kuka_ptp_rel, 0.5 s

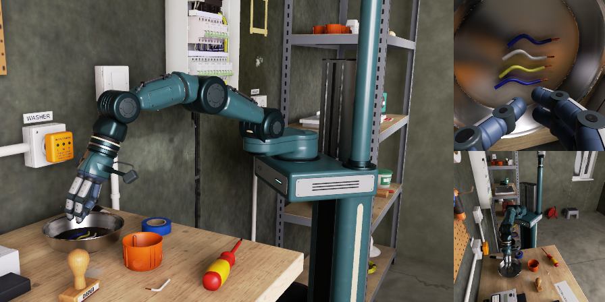R joints -23 -7 58 43 0 53 -31, 661 333 55, 37 21 -90, 41 84 37, 4, tips 0 -10 122, 10 9 123, -10 9 123. Torso joints 662. Camera 604 1202 352, -26 -94 -20, -96 26 1

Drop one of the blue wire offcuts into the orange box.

PTP_REL {A1 -0.17, A2 0.16, A3 0.52, A4 0.65, A5 -0.37, A6 -1.25, A7 1.51}
GRIP(3.9)
